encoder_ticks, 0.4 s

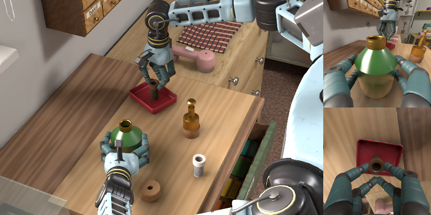R joints 83 46 -96 63 -89 77 -148, 580 -354 81, 2 1 -100, 97 -26 2, 25, tips 18 -22 130, 19 19 131, -19 5 130, -19 -5 130. L joints 64 22 -105 71 -140 -25 -62, 545 -94 72, 34 -93 -16, -94 -34 0, 76, tips 19 44 131, 19 -48 131, -19 -47 131, -19 45 131. Torso joints 764. Camera 22 765 1073, 33 -67 -66, -91 -42 -2
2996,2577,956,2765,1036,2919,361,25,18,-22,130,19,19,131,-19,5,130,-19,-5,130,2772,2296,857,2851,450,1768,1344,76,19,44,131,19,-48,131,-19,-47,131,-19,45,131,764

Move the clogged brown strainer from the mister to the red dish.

2992,2574,956,2763,1036,2915,361,42,18,-34,130,19,31,131,-19,25,130,-19,-25,130,2772,2296,857,2850,451,1767,1345,61,19,8,124,19,7,115,-19,7,115,-19,-7,115,764
